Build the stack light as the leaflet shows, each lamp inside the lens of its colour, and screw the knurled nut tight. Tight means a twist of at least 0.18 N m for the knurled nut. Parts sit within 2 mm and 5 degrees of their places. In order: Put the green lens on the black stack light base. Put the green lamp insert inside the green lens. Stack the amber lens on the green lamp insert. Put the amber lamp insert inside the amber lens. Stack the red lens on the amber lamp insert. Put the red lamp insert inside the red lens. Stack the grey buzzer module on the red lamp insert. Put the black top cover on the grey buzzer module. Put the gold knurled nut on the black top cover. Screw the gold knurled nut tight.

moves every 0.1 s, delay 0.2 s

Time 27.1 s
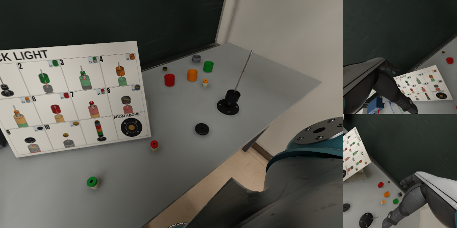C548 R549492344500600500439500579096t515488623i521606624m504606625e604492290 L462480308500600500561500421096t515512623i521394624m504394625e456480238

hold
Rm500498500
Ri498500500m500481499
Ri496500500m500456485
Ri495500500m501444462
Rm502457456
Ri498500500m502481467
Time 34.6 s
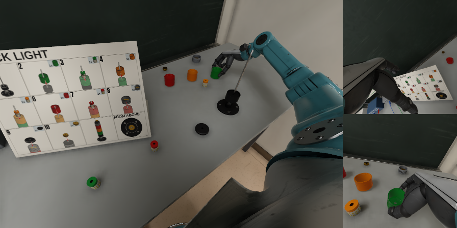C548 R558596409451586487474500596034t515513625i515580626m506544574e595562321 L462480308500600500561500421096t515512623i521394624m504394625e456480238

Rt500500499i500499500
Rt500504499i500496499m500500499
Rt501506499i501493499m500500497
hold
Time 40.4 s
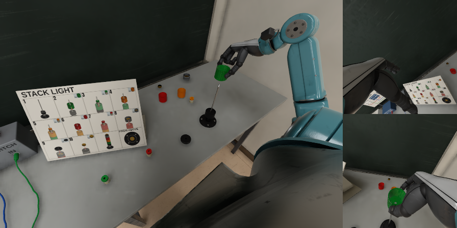C548 R549572368452587487473500596029t515516624i515576625m506544565e599582304 L462470308493599509561512421096t515512623i521394624m504394625e463479239

R500501500
hold
hold
R500503500
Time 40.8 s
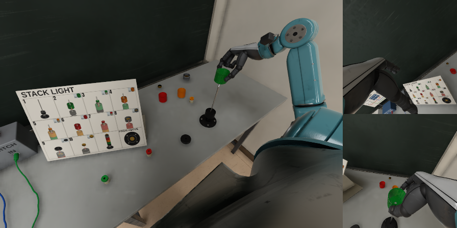C548 R549574367452587486472500596029t515516624i515576625m506544565e599583302 L462470308493599509561512421096t515512623i521394624m504394625e463479239

R500507499
R500510499
R500512500
R500519501499500500500
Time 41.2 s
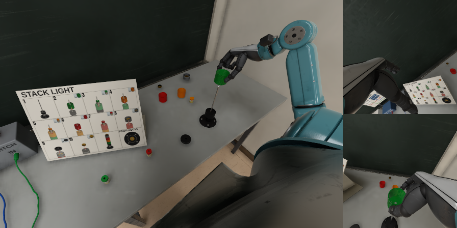C548 R549575366452586486472500596029t515516624i515576625m506544565e598584301 L462470308493599509561512421096t515512623i521394624m504394625e463479239

R500528501498500499500
R500537501498500499500
R499544501498500499500
R500548502497500499500
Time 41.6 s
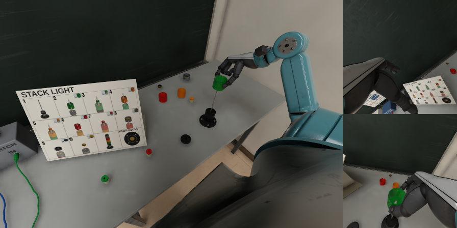C548 R549584367452587485472502596029t515516624i515576625m506544565e597588298 L462470308493599509561512421096t515512623i521394624m504394625e463479239

R500549502497500499500
R499546502497500499500t499507499m500501499
R499543502497501499500
R500533501
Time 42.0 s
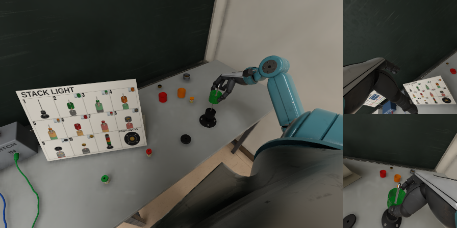C548 R549606367454586480472507596029t515515624i515575625m506544565e594595290 L462470308493599509561512421096t515512623i521394624m504394625e463479239

R500522501
R500511500502500500500
R501505499505500501500
R501503498506500501500
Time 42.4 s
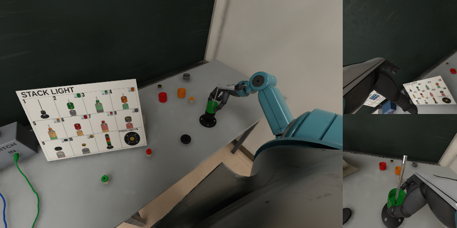C548 R549618367454586479473509596030t514515624i515575625m506545564e592598287 L462470308493599509561512421096t515512623i521394624m504394625e463479239

R501503497506500502500
hold
hold
Rt500506500i501495500
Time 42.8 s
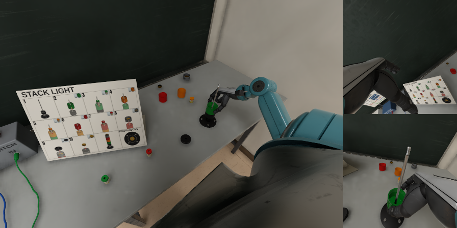C548 R549619367452586486472500596030t515515624i515575625m506545564e591600283 L462470308493599509561512421096t515512623i521394624m504394625e463479239

R500500500t500503500i500498500
Rt500499500i500501500
R501500500t500499500
R506500502t500498500i500502500
R513498504t500498500i500502500
R525493507t500495500i500505500m500500501
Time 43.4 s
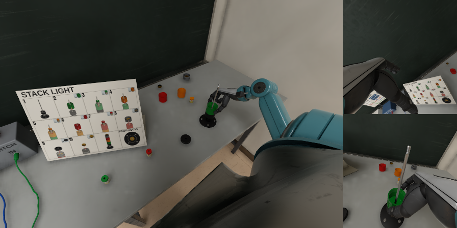C548 R550619367452586486472501596033t515513624i515576625m506545564e591599283 L462470308493599509561512421096t515512623i521394624m504394625e463479239

R535489507500499500500t500493500i500509500m500499505
R533483493500495500500t500496500m500500506
R524479475500491500500m500500506
R507476462500488500500m500499505
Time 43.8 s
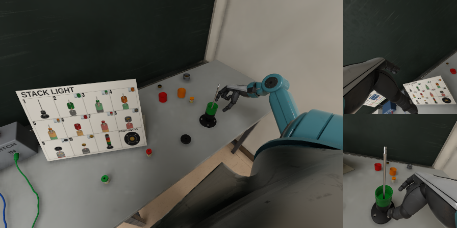C548 R562615367452586484470501595042t515507624i515584625m506544568e596595284 L462470308493599509561512421096t515512623i521394624m504394625e463479239

R491476457500485500500m500499504
R476478460500484500500
R465479466499484500500
R456481473499485500500
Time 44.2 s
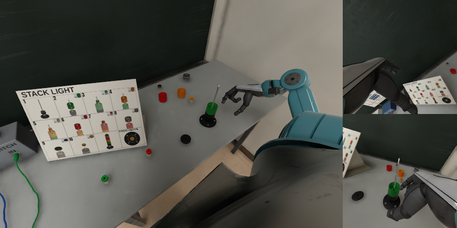C548 R562606353456587477454500589042t515507624i515586625m506543573e599594279 L462470308493599509561512421096t515512623i521394624m504394625e463479239

R451483478499486500500
R448485483499487501500
R447487485499487501500e492500525
R445490486500488501500
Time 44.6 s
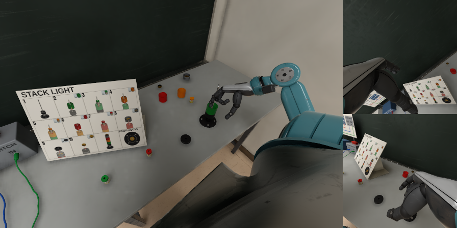C548 R541598341463587467435501576042t515507624i515586625m506543574e599593282 L462470308493599509561512421096t515512623i521394624m504394625e463479239

R445493487500489501500
R445496487500489501500
R445498487500490501500
R445501487500491501500
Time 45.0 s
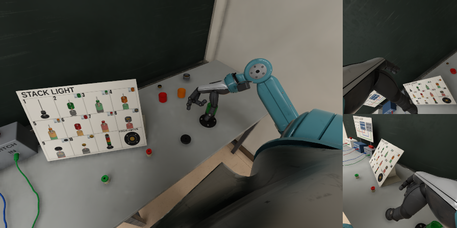C548 R519595335469587461423501563042t515507624i515586625m506543574e595592295 L462470308493599509561512421096t515512623i521394624m504394625e462479239

R445504486500491501500e471503529
R445507485500492501500e465508525 Le504501501
R446509484500492501500e461511520
R448513483500493501500e459513514
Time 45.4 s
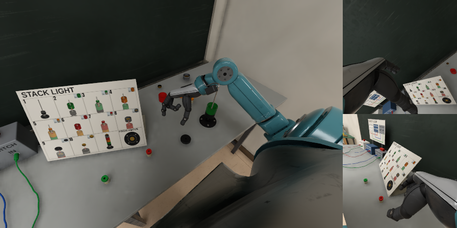C548 R499596330474587457415501553042t515507624i515586625m506543574e587591305 L462470308493599509561512422096t515512623i521394624m504394625e462479239

R448515482500493501500e457514508
R449518481501493501500e457514503
R450519480501494501500e458513498
R451522479500495501500 Le503501500
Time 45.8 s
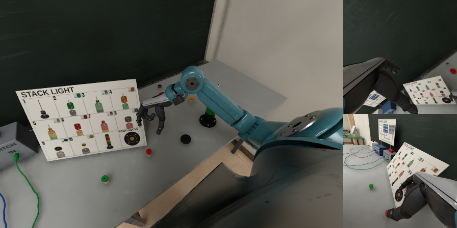C548 R475603321480587454409501542042t515507624i515586625m506543574e566597313 L462470308493599509561512421096t515512623i521394624m504394625e463479239

R452523479500495501500
R455526478501495501500
R457527477501495501500 L500500500
R462527477500496501500
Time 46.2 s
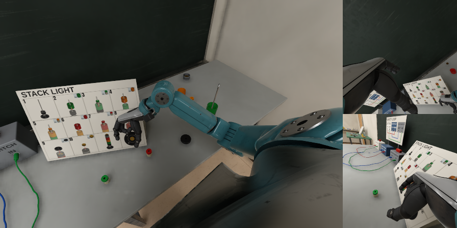C548 R458611314483586453407501536042t515507624i515586625m506543574e553601311 L462470308493599509561512421096t515512623i521394624m504394625e463479239

R468525478500497501500
R479520483
R489513489
R495507494
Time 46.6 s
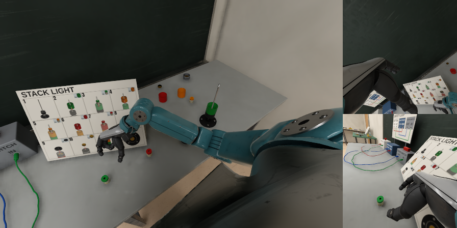C548 R442623304485586452405500530042t515507624i515586625m506543574e540604305 L462470308493599509561512421096t515512623i521394624m504394625e463479239

hold
hold
hold
R499503497t500502500i500497500
R498508493t500508500i500492500
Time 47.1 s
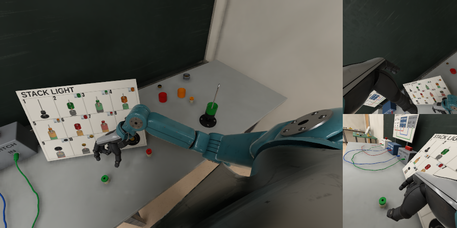C548 R441625302485586452405500531042t515507624i515586625m506543574e539605304 L462470308493599509561512421096t515512623i521394624m504394625e463479239

R496514487501500499500t500511500i500488500
R495518484t500511500i500489500
R495520483t500508500i500495500
R495519484t500502500i500497500e501503492
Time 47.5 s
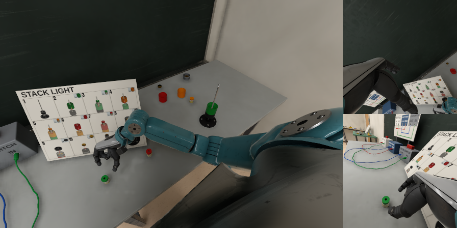C548 R440629299485587453405500530030t515515624i515577625m506543574e539606302 L462470308493599509561512421096t515512623i521394624m504394625e463479239

R496514487t501502500i500498500e502501498 Le502500500
R497510492i500496500e502500501
R499506496t501505499i501492499m500500497e501500501
Rt500501500i500498500m500500501
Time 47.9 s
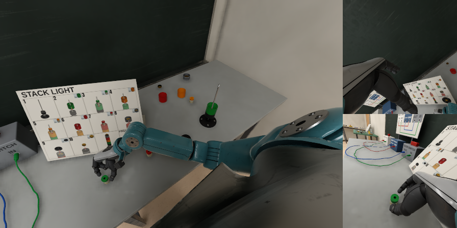C548 R438636292485587453405501531023t515520624i515573625m506543574e539608298 L462470308493599509561512421096t515512623i521394624m504394625e462479239

Ri500502500m500500501
hold
Rt499502500i499498500
Rt500505500i500495500
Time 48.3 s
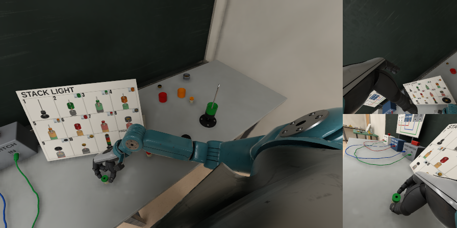C548 R438637292485587453405500531020t515522624i516570625m506543574e539608299 L462470308493599509561512421096t515512623i521394624m504394625e462479239

Rt500505500i500495500
Rt500505500i500495500
Rt500504500i500495500
Rt500504500i500495500
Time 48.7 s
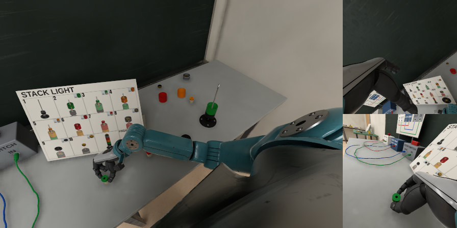C548 R438637292485587453405500531014t515526624i516567625m506543574e539608299 L462470308493599509561512421096t515512623i521394624m504394625e462479239

Rt500502500i500497500
Rt500503499i500496499m500500499
Rt500506498i501493498m500500497
hold
R500499500t500508498i501493498m500500497
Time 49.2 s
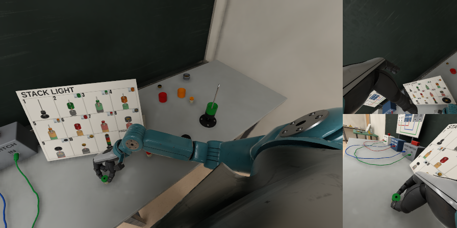C548 R438637292485587453405500531010t515528624i515564626m506543574e539608299 L462470308493599509561512421096t515512623i521394624m504394625e462479239

R500494500m500500497
R502487501m500500497
R510478507500502500500m500500497
R520471514500504500500
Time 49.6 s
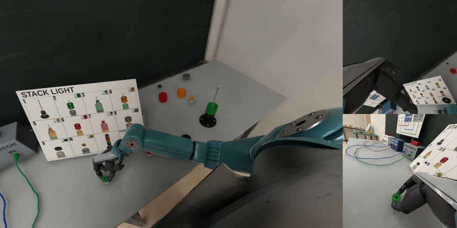C548 R438636292485587453405500531010t515529624i516563625m506544570e539608299 L462470308493599509561512421096t515512623i521394624m504394625e462479239

R530470521500505500500m500500497
R537472525500506500500
R539474527500507500500
R540476528500507500500t502507499m500501498
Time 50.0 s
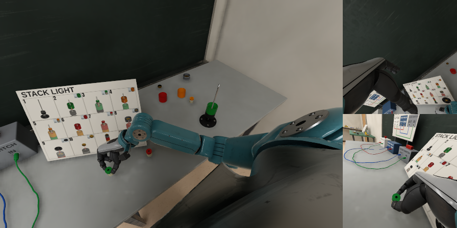C548 R445625297483587454406500535010t515529624i515563625m506544567e545606303 L462470308493599509561512421096t515512623i521394624m504394625e462479239

R541477528499507500500
R541478529499508500500
R542480529500508499500
R542481529500509499500
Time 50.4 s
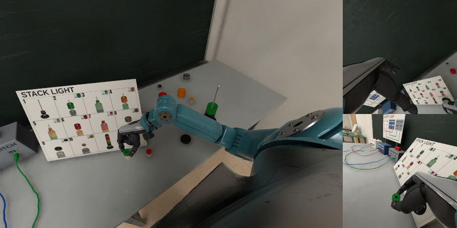C548 R465613311476587456412500547010t516529624i515563625m506545565e565600308 L462470308493599509561512421096t515512623i521394624m504394625e462479239

R542483530500510500500
R543485531500511500500e539482495
R543488531500512500500
R543489530500514500500
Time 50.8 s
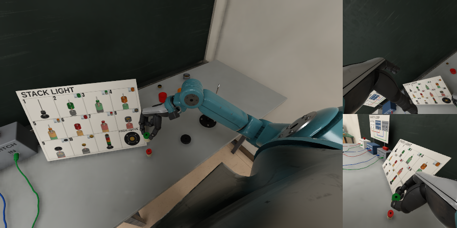C548 R480606322471587460418500557010t516529624i515563625m506545564e578594309 L462470308493599509561512421096t515512623i521394624m504394625e462479239

R544488530500515500500
R544486529500516499500e525489483
R543483528499516499500
R543480527500516500500
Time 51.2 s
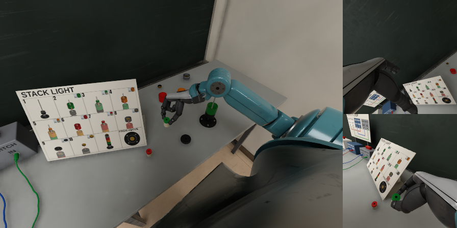C548 R501600337463587467433499574010t516529625i515563625m506545564e596586302 L462470308493599509561512421096t515512623i521394624m504394625e462479239

R542477526500515500500
R541475524500515499500
R541473524500514499500t500507498
R541473524500514500500
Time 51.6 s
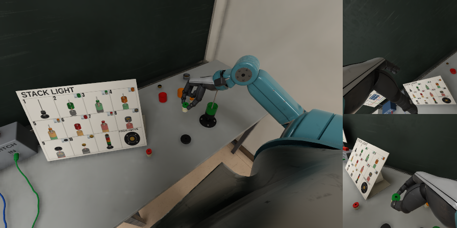C548 R519590348456587476452499587010t516529625i515563625m506545564e601584297 L462470308493599509561512421096t515512623i521394624m504394625e462479239

R541473523499514500500
R541474523499514500500
R539477522500513499500
R535483520500512499500
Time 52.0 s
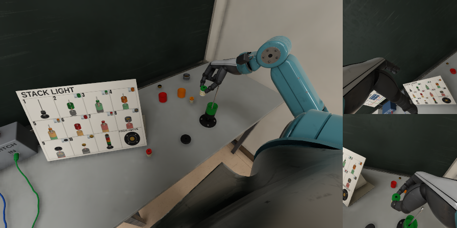C548 R534580357452587484468499595010t515529624i515563625m506545564e603581297 L462470308493599509561512421096t515512623i521394624m504394625e462479239

R524494513500509500500
R514504507500505500500
R506506503
hold
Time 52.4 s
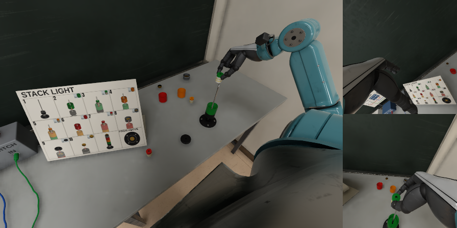C548 R548573365450587492484499599010t515529624i515563625m506545564e604579298 L462470308493599509561512421096t515512623i521394624m504394625e462479239

hold
hold
R500503500
R500507501
R500510501
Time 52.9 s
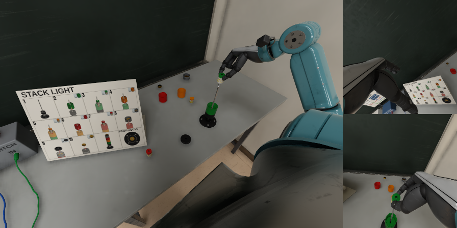C548 R550574366451587493486500599010t515529624i515563625m506545564e604580297 L462470308493599509561512421096t515512623i521394624m504394625e462479239

R500512500
R501518500
R501525500
R500533500
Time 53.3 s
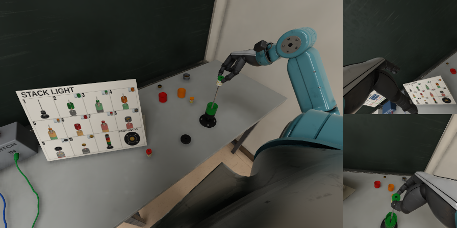C548 R550578366451587493486500599010t515529624i515563625m506545564e604582295 L462470308493599509561512421096t515512623i521394624m504394625e462479239

R500540500
R500544500
R500544500
R500541500
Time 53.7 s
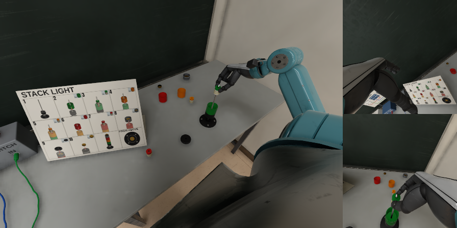C548 R550592366451587493486500599010t515529624i515563625m506545564e602588288 L462470308493599509561512421096t515512623i521394624m504394625e462479239

R500536500
R500527500
R500517500
R500507500
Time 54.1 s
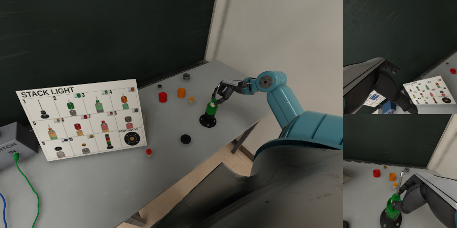C548 R550609366451587493485500599010t515529624i515563625m506545564e598594281 L462470308493599509561512421096t515512623i521394624m504394625e462479239

hold
hold
Rt500506499i501495499
R501499500t500502500i500498500
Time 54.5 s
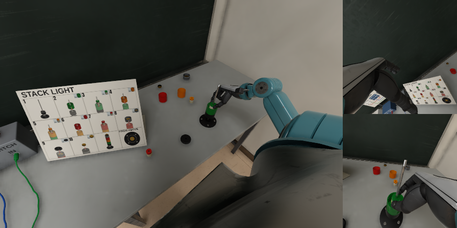C548 R550614366451587493486500599010t515529624i515563625m506545564e597595280 L462470308493599509561512421096t515512623i521394624m504394625e462479239

R505497501t500499500i500501500
R512495502t500499500i500501500
R524492503t500498500i500502500
R533488506500501500500t500495500i500506500m500500502
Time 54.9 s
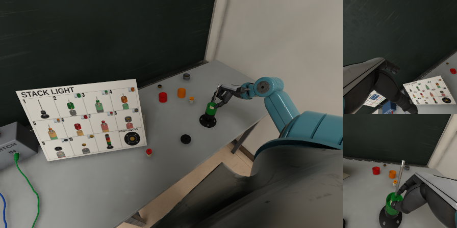C548 R551613367451587493486500599011t515528624i515563626m506545564e598595280 L462470308493599509561512421096t515512623i521394624m504394625e462479239

R530482515500506500500t500489500i500511500
R520477525500512500500t500485500i500516500m500498505
R507475530500516500500t500483500i500517500m500500506
R495476531500518499500t500489500m500500506
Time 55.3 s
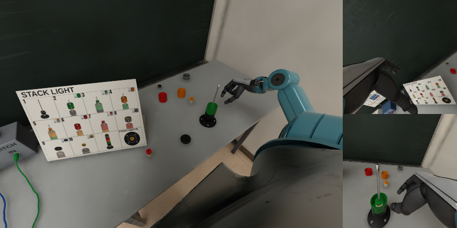C548 R563607371450587496492500600022t515521625i516571626m506545566e601591281 L462470308493599509561512421096t515512623i521394624m504394625e462479239

R484479530500519499500m500500505
R477482529500519500500
R470486528501519500500
R464489526501519500500
